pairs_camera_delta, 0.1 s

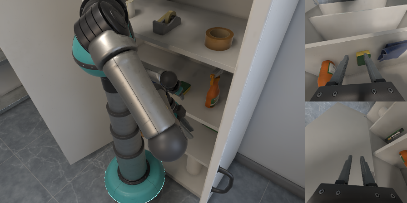R 145 120 847, 60 65 48, 16 -68 72, 25. L 127 -32 1111, 26 26 93, -78 -51 36, 48. Camera 1170, -4 -72 -70

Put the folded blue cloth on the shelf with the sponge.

done
